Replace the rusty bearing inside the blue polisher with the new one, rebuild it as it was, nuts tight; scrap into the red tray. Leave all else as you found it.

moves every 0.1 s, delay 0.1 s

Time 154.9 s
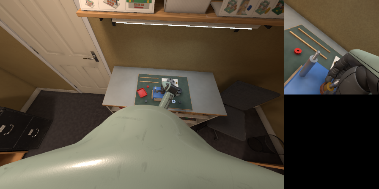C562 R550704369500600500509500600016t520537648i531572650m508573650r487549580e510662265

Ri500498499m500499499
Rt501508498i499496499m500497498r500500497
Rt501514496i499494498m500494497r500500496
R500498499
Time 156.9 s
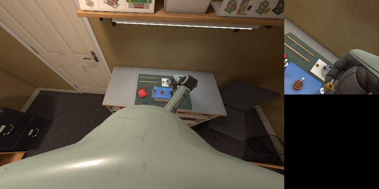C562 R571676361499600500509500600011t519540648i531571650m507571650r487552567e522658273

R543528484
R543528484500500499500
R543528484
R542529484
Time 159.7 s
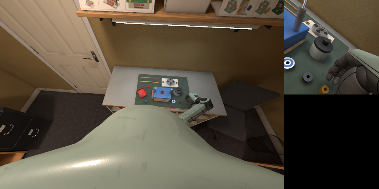C562 R611715346500600500509500600030t519532648i531581650m508581650r487548580e539653271

hold
Rt500498501i499503501m500499499
Rt500488503i498514503m498487491
Rt500473502i494530502m498475471
Rt501464499i494535498m499475454
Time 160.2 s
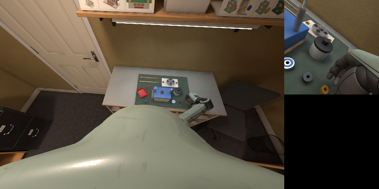C562 R611715346500600500509500600044t519518651i528597653m507565637r487548580e539653271

Rt501468496i493528495m501488459
Ri494514496m501496475
Rm501498489
Rm500500493
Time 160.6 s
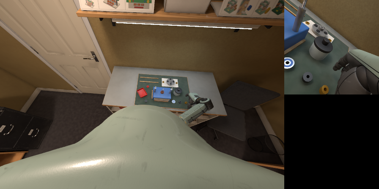C562 R611715346500600500509500600081t520487647i520625649m508551594r487548580e539653271

hold
Rm500501498
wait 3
R499491501t500509502i500492502
R497480502t500512502i500488502
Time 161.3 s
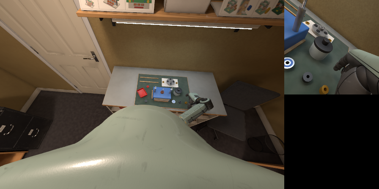C562 R611715346500600500509500600082t520487647i520624649m508552590r487548580e539653271

R491469504500500501500t500514501i500487501
R483462506t500512500i500489500
R473462510500500501500t500510500i500490500
R465467513500500502500t500509499i500490495
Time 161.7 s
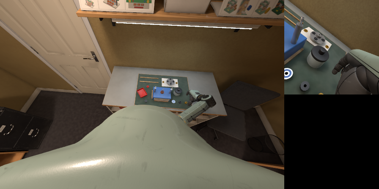C562 R605700348500600500509500600057t520504649i520607650m508552590r487548580e535655271

R458473516t500509494i500490489
R455478518500500502500t501511487i501491485
R454482519t501510483i502491485
R454483519500499502500t501506487i501496492
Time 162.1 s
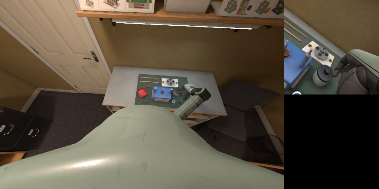C562 R587689355498600501510500600035t521518639i521593636m508552590r487548580e527657271

R453484518t501504492i501496496
R453484518500500502500t500501498i500501500
R453488518500500503500t500503500i500498500m500500498r500500499
R454494518t500499500m500500499r500501500
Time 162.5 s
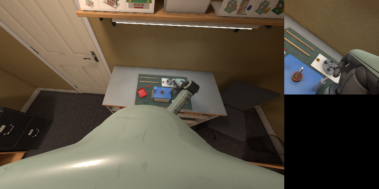C562 R566682363496600501510500600028t522523629i522589631m508552590r487548580e519659272

R462506515t501503499r500501500
R472516511500500501500t500502499i500497499
R484520506t500500499i500499500m500500501r500499500
R494518503501500501500t500500499i500499500r500499500
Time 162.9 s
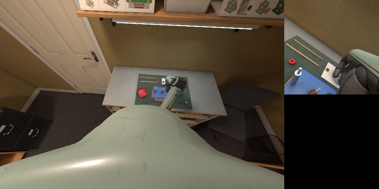C562 R551685369494600500509501600024t522526629i522586630m508552589r487549580e514660271

R499511500t500501500i500501500
hold
R500500500
hold
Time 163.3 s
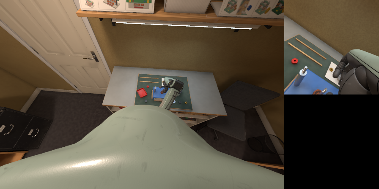C562 R550689370494600501509500600024t522526629i522587630m508552590r487548580e513661270

R500501500
R500508500
R501516500500500501500
R500521500
R500524500
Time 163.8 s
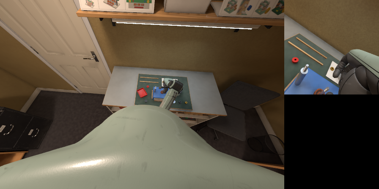C562 R550694370493600501509500600024t522526629i522587630m508552590r487548580e513661269

R500526500
R500527500
R500526499
R500523499
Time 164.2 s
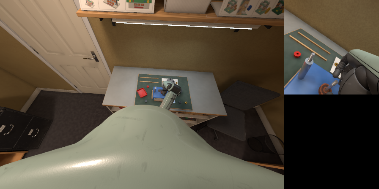C562 R550706370493600500509500600024t522526629i522587630m508552590r487548580e511662267

R500517500
R500512500
R500506500
hold
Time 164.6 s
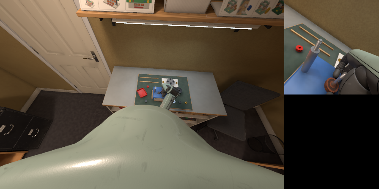C562 R550712370493600501509500600024t522526629i522587630m508552590r487548580e511662266

hold
Rt500503500i500497500
Rt501507500i501493500
Rt500510500i501490501
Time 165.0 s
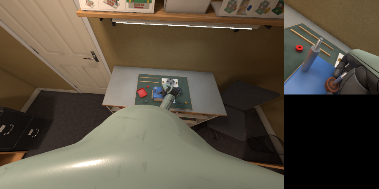C562 R550712370493600501509500600020t522529629i523584630m508552590r487548580e511662266

Rt500506501i501489501
Rt500501499i500497499m500500499
Rt502512494i503488493m500500497r500501497
Rt503524488i504479486m500500496r500500496
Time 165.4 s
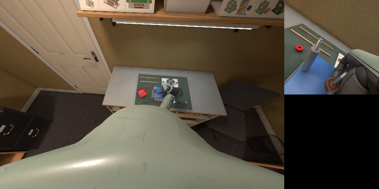C562 R550713370493600501509500600015t522531628i523579630m508552588r487548579e511662266

Rt504526488i505477487m500500496
Rt503529487i505474486m500500496r500500497
Rm500500496r500500497
Rt503527488i505475487m500500496r500500497
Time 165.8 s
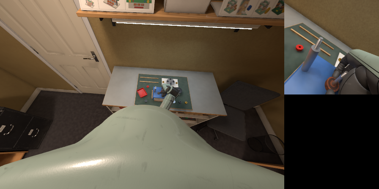C562 R550713370493600501509500600014t522533628i524579630m508553583r487549574e511662266

Rt503527487i504474486m500500496r500501497
Rt504528486i504473485m500500496r500501497
R500500500m501500497r500501497
R500498500m501501497r500501497
